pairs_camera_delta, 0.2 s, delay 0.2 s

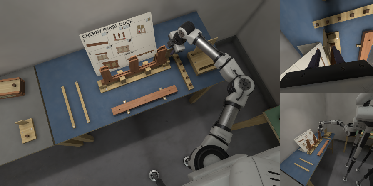R 179 -255 1180, -20 21 96, 33 93 -14, 40. Base. Camera 1228, 0 -28 -96

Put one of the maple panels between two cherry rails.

position x=-3 y=+5 z=+25 rotation rx=+0.2 ry=+0.0 rz=+0.0 | base forward=+0 left=+0 turn_left=+0.0
